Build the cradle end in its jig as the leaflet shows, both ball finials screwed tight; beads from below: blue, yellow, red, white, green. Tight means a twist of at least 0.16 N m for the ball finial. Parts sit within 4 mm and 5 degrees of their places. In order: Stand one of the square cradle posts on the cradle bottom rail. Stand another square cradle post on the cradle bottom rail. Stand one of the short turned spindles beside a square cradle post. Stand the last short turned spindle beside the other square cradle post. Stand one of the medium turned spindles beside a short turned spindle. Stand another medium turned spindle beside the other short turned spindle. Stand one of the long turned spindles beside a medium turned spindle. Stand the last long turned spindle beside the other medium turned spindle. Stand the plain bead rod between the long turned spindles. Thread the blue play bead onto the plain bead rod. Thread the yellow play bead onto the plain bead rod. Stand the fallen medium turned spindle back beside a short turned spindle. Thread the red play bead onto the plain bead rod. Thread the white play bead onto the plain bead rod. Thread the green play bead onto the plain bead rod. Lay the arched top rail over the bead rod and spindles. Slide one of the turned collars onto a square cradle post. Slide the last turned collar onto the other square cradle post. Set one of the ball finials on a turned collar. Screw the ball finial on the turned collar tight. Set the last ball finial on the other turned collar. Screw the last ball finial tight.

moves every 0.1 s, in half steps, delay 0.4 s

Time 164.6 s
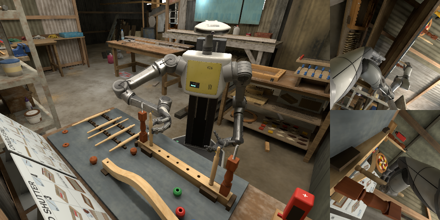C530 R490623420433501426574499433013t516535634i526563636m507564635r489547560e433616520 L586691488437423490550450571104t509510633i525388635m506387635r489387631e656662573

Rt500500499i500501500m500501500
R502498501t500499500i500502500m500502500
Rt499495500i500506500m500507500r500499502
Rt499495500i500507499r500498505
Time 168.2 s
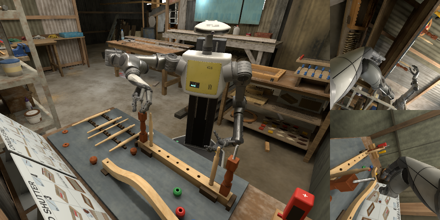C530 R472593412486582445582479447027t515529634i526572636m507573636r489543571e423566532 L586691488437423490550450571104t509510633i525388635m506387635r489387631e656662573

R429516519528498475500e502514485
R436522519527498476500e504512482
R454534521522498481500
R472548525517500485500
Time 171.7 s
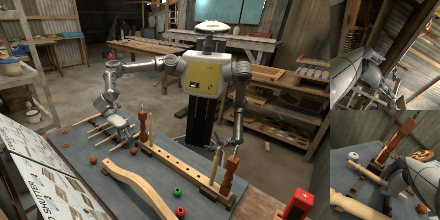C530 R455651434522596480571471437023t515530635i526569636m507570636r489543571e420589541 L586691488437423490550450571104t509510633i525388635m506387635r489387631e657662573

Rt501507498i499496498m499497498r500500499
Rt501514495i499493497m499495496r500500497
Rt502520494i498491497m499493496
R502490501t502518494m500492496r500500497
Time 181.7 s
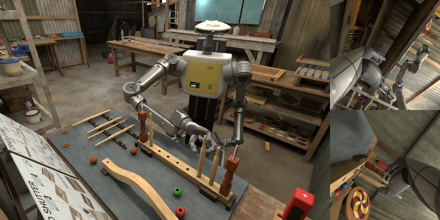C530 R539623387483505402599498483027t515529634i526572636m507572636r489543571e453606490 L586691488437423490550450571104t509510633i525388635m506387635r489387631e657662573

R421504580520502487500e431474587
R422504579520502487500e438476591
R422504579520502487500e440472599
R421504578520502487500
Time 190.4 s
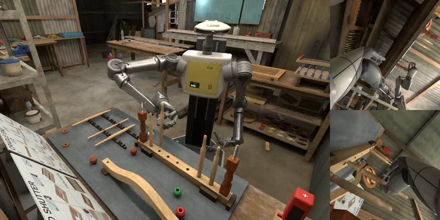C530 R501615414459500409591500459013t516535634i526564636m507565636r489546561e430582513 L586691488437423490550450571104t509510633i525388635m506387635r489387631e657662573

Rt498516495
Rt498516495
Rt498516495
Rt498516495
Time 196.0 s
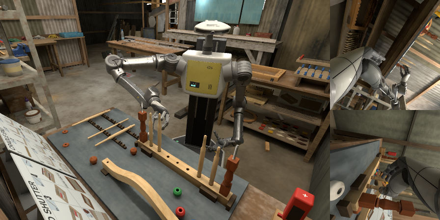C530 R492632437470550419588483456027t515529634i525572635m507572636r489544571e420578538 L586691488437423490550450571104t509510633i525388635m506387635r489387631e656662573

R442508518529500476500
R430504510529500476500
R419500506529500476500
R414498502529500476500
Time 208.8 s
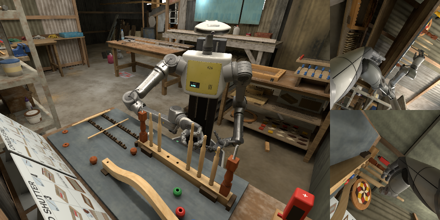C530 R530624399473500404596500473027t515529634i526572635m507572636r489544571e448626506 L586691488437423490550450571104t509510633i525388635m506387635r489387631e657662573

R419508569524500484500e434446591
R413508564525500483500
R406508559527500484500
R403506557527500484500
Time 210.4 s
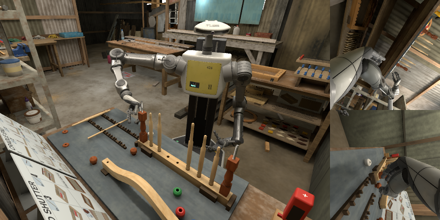C530 R456635457493574433590476464027t515529634i526572635m507572636r489544571e420571578 L586691488437423490550450571104t509510633i525388635m506387635r489387631e657662573

R403514553529498483500
R404514551529498483500
R404508548528502485500
R406504545526506488500
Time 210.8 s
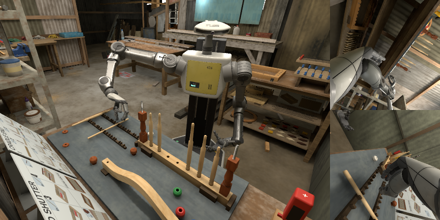C530 R435638470504586449587472460027t515529634i526572635m507572636r489544571e421566580 L586691488437423490550450571104t509510633i525388635m506387635r489387631e657662573

R409498540524510489500
R412492535519512488500
R418488529517514492500
R430486522513516494500
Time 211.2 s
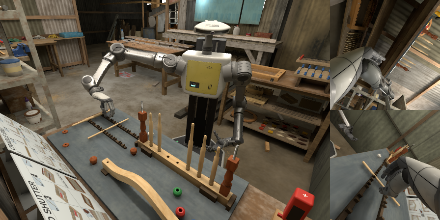C530 R414640482516593467583470453027t515529634i526572635m507572636r489544571e420570576 L586691488437423490550450571104t509510633i525388635m506387635r489387631e657662573

R450486516509514496500
R471492508506508499500
R486496503
R497498501
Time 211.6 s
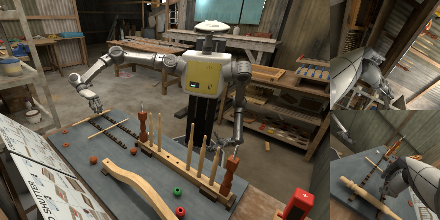C530 R395638490521595478575470442027t515529634i526572635m507572636r489544571e419574571 L586691488437423490550450571104t509510633i525388635m506387635r489387631e657662573

hold
hold
hold
hold
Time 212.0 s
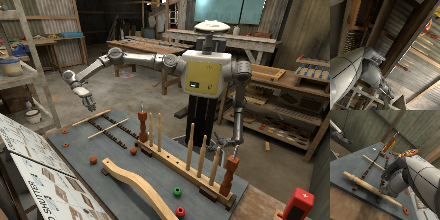C530 R389637492522595480572470437027t515529634i526572635m507572636r489544571e418575570 L586691488437423490550450571104t509510633i525388635m506387635r489387631e657662573

R503508499
R503520499502500501500
R501532498
R502540497
R503540499
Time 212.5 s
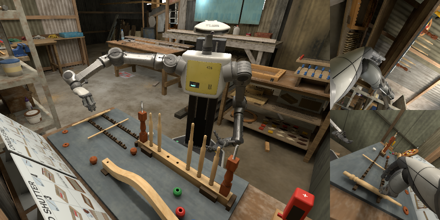C530 R389637491522596480572471437027t515529634i526572635m507572636r489544571e418575569 L586691488437423490550450571104t509510633i525388635m506387635r489387631e657662573

R504534500
R502522501
R502514501
R502506501
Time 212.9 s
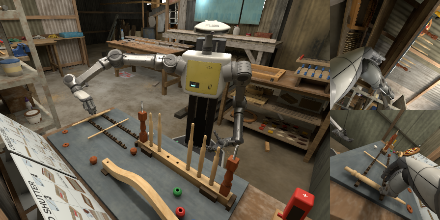C530 R389646491522596481572471437027t515529634i526572635m507572636r489544571e418580567 L586691488437423490550450571104t509510633i525388635m506387635r489387631e657662573

hold
hold
Rt500502500i500498500m500498500
Rt501505500i500495500m500494500
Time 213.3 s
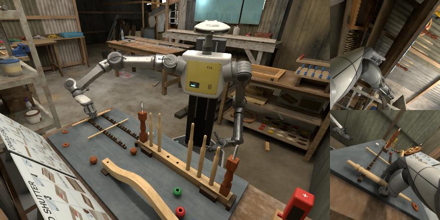C530 R389651491522596481572471437027t515529634i526572635m507572636r489544571e418582566 L586691488437423490550450571104t509510633i525388635m506387635r489387631e657662573

Rt501505500
Rt501505500i500495500m500494500
Rt501504500i500495500m500494500
Rt500499500i500497500m500499500
Rt500506498i499497499m500497498
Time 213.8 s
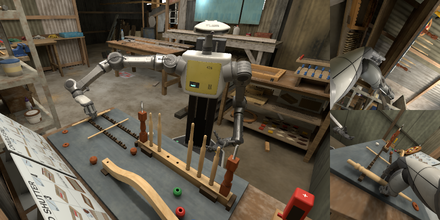C530 R389651491521596481572471437018t516533634i526568635m507568636r489544571e418582566 L586691488437423490550450571104t509510633i525388635m506387635r489387631e657662573

Rt501513496i498495498m499494497r500500497
Rt502518494i498493497m499492496
R503492502t501517494r500500497
R504484500t501516495i499491497m500491496r500500497
R503470499t501516495r500500497
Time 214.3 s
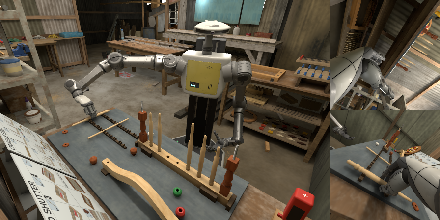C530 R389651491521596481572471437015t516534634i526565636m507565636r489544571e418582566 L586691488437423490550450571104t509510633i525388635m506387635r489387631e657662573

R506460501t501516495r500500497
R522450502496500502500t501516495r500501497
R538442503492500505500t501516495r500501497
R561434505490500508500t501516495r500501497
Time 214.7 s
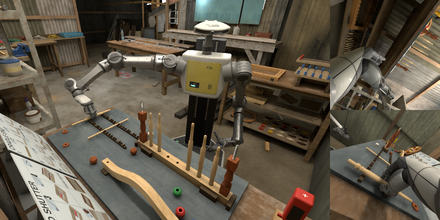C530 R390649491521596481572471437013t516536634i526565635m507565635r489544566e418580567 L586691488437423490550450571104t509510633i525388635m506387635r489387631e657662573

R579430505488502511500t501516495r500501498
R590426507484502514500t501516495
R593428506483500513500t501516495r500502499
R591432502484500511500t501516495
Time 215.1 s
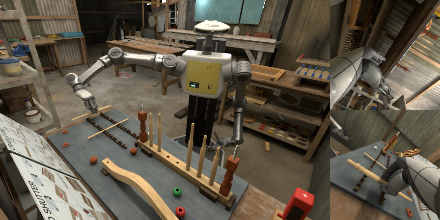C530 R395638491518596478573471437013t516536634i526565635m507565635r489545562e420569577 L586691488437423490550450571104t509510633i525388635m506387635r489387631e657662573

R589436497484500511500t501516495
R587444486483498513500t501516495
R585452473480498513500t501516495e522478533
R581464461479498515500t501516495
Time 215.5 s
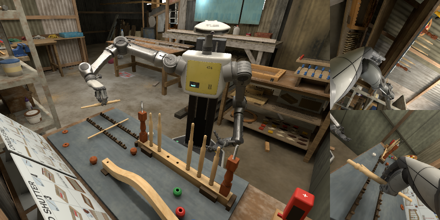C530 R414623491508594467575473440013t516536634i526565635m507565635r489546560e428554593 L586691488437423490550450571104t509510633i525388635m506387635r489387631e657662573

R577474452479498515500t501516495
R576480443478498517500t500516495
R574484438478498517500t500516495
R575486436477496518500t500516495
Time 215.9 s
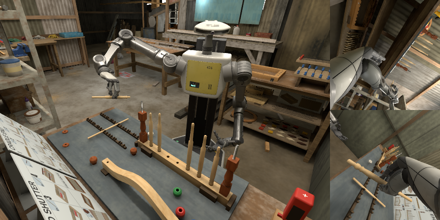C530 R432612486498589455578473444013t516536634i526565635m507565635r489547560e433548599 L586691488437423490550450571104t509510633i525388635m506387635r489387631e657662573

R577486437477496518500t500516495
R579488438477498518500t500516495
R578490440478498517500t500516495
R565490449482498514500t500516495
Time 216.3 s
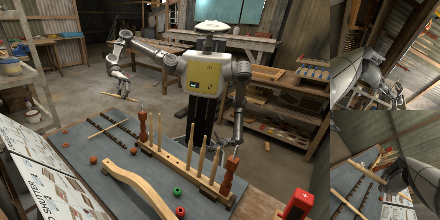C530 R447607473487580442582476449013t516536634i526565635m507565635r489547560e430551595 L586691488437423490550450571104t509510633i525388635m506387635r489387631e657662573

R555490457485498512500t500516495
R553492465486498510500t500516495
R560492460484498514500t500516495e491488431
R570494452480498516500t500516495e492488408
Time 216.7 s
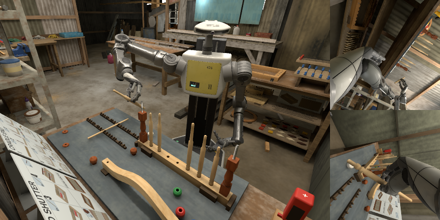C530 R463606460479567429586479454013t516536634i526565635m507565635r489547560e424556583 L586691488437423490550450571104t509510633i525388635m506387635r489387631e657662573

R579496446479496518500t500516495e495490391
R579498446479498518500t500516495
R581500447477498518500t500516495
R581502447477498518500t500516495
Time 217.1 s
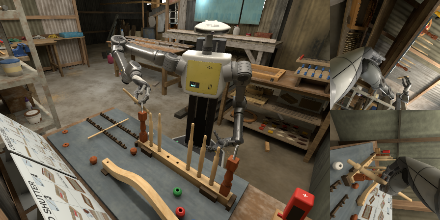C530 R474604450473556422589482457013t516536634i526565635m507565635r489547560e422554567 L586691488437423490550450571104t509510633i525388635m506387635r489387631e657662573

R576506446477498518500t500516495e530512370
R570512445478500519500t500516495
R564518443479502518500t500516495
R555526442479502518500t500516495
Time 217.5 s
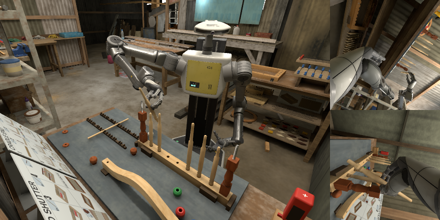C530 R491603438468539414591488461013t516536634i526565635m507565635r489547560e424554540 L586691488437423490550450571104t509510633i525388635m506387635r489387631e656662573

R548532443478504517500t500516495e548542398
R539534442479504515500t500516495
R526530443484504514500t500516495
R514526447489504510500t500516495
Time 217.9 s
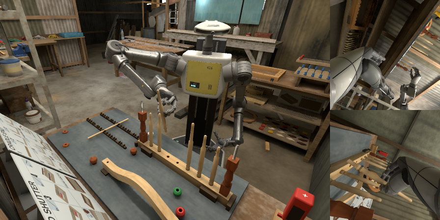C530 R505606425463520409592495462013t516536634i526565635m507565635r489547560e432559514 L586691488437423490550450571104t509510633i525388635m506387635r489387631e657662573

R501518453492502505500t500516495
R490512459496500502500t500516495e511512486
R488504471t500516495e506500494
R490500482t499516495
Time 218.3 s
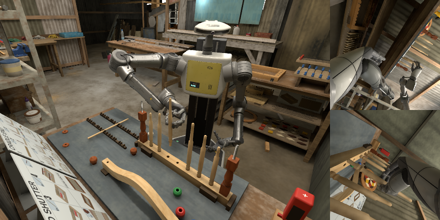C530 R512612411459503409591500459013t516536634i526565635m507565635r489547560e441568498 L586691488437423490550450571104t509510633i525388635m506387635r489387631e657662573

R494500491t499516495
Rt499516495
Rt499516495
Rt499516495
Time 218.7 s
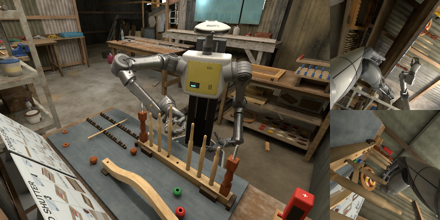C530 R510615403459500409591500459013t516536634i526565635m507565635r489547560e443570496 L586691488437423490550450571104t509510633i525388635m506387635r489387631e657662573

Rt499516495
Rt499516495i499492497
Rt499516495
Rt499516495
Rt499516495
Rt499516495
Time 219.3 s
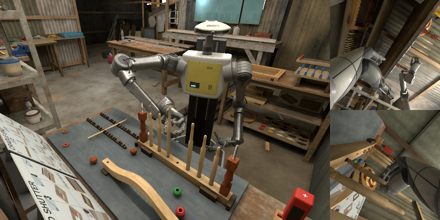C530 R510615402459500409591500459013t516536634i526565635m507565635r489547560e443570496 L586691488437423490550450571104t509510633i525388635m506387635r489387631e657662573

Rt499516495
R501500503499500502500t499516495
R501504503t499516495
R501506503t499516495
R501508503t499516495
R501508503t499516495
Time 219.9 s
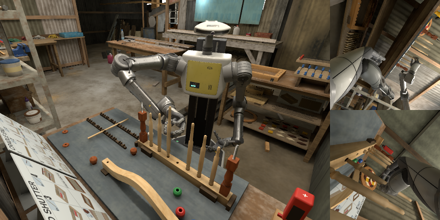C530 R510615402459500409591500459013t516536634i526565635m507565635r489547560e443570496 L586691488437423490550450571104t509510633i525388635m506387635r489387631e657662573

R500508500t499516495
R500508500t499515495
R501510503t499515495
R501510503t499516495
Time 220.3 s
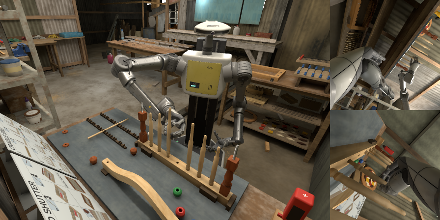C530 R510617403459500409591501459013t516536634i526565635m507565635r489547560e443572496 L586691488437423490550450571104t509510633i525388635m506387635r489387631e657662573

R502508501t499516495
R502508501t499516495
R501508503t499515495e502502497
R501508503t499515495
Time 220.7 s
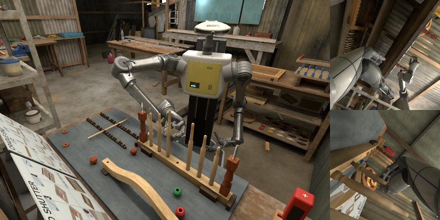C530 R509620402459500409591501459013t516536634i526565635m507565635r489547560e443574496 L586691488437423490550450571104t509510633i525388635m506387635r489387631e657662573

R502506501t499515496
R499506502t499507498i499496499m500496498
Rt500500499i500501500m500500501
Rt500500499m500501500
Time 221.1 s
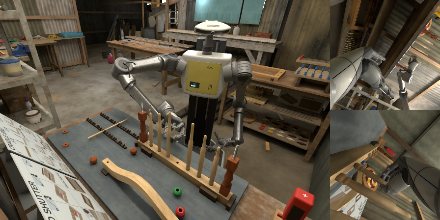C530 R510622402459500409591500459013t516536634i526565635m507565635r489547560e443575495 L586691488437423490550450571104t509510633i525388635m506387635r489387631e657662573

Rt500500499i500501500m500501500
Rt500500501i500501500m500501499
R502498501t500499501i500502500m500502500
Rt499496500i500505500m500505500r500499501
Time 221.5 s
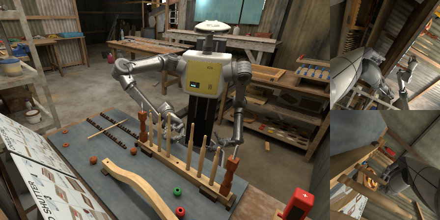C530 R509622402459500409591501459016t516534634i526566635m507566636r489547560e443575495 L586691488437423490550450571104t509510633i525388635m506387635r489387631e657662573

Rm500505500r500498505
Rr500497507
Rt500499500r500498507
Ri499501500r500499506
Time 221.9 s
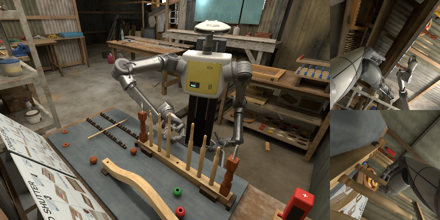C530 R510623402459500409591501459020t516532634i526569635m507569636r489547560e443575495 L586691488437423490550450571104t509510633i525388635m506387635r489387631e657662573

hold
hold
Rr500500501
hold
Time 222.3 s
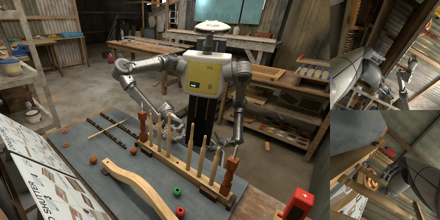C530 R510623402459500409591501459027t515529634i526572635m507572635r489544569e443575495 L586691488437423490550450571104t509510633i525388635m506387635r489387631e657662573

hold
hold
R505498510
R508498521
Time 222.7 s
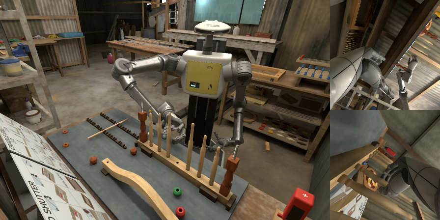C530 R510623402459500409591501459027t515529634i525572635m507572635r489544571e443575495 L586691488437423490550450571104t509510633i525388635m506387635r489387631e657662573

R513498536501500498500
R514498549502500497500e493498507
R501498555509500494500e483486520
R484496556516500486500i500499500m500498500e468482539
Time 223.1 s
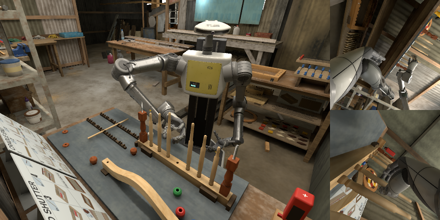C530 R510623404459500409591501459027t515529634i525572635m507572635r489544571e443576495 L586691488437423490550450571104t509510633i525388635m506387635r489387631e657662573

R464496558522500481500t501504500i500496500m500496500e455476561
R451498556527500476500i500498499m499498499e448472579
R447498554529498476500t500500501i501500500m500499500e448466590
R447498554529498476500t500501500i500499500m500499500e451466597
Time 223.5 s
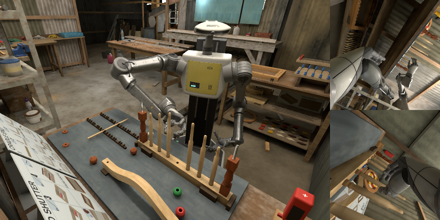C530 R510623416459509409591498459027t515529634i525572635m507572635r489544571e439574500 L586691488437423490550450571104t509510633i525388635m506387635r489387631e657662573

R447498554528500475500t500504499i500498500m500497499r500500499e456470600
R445498553528500475500t500501500i500500501m500499500r500499500e464472603
R444498552529500476500i500501500r500500501
R440500550529500476500t500506499i500498500m500498500r500500499
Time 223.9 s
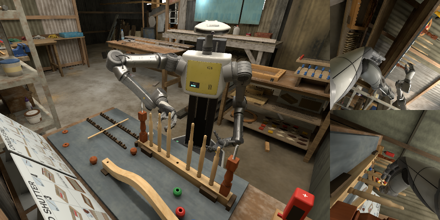C530 R499624428464534413590490459022t515532634i526570635m507569635r489544571e428567519 L586691488437423490550450571104t509510633i525388635m506387635r489387631e657662573

R435504547530500474500t500499500i500498500m500501500r500501500
R428506540530500474500t500499500m500501500
R418510533529500476500r500500501
R407514532529500476500
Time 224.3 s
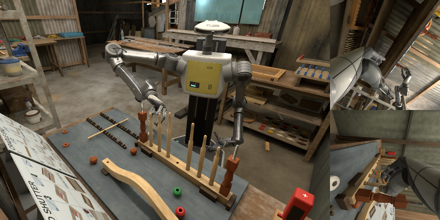C530 R487625440473558423588483456018t516534634i526569635m507567635r489543571e421562543 L586691488437423490550450571104t509510633i525388635m506387635r489387631e657662573

R399518529529502476500
R396518527529502476500
R400518525528500475500
R400518525528502475500
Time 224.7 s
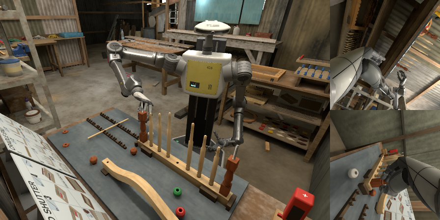C530 R470628449486578439584477451019t516534634i526568636m507568635r489544571e419566563 L586691488437423490550450571104t509510633i525388635m506387635r489387631e657662573

R399518526529502476500
R400520525528502478500
R405520523527502479500
R418518522526500481500
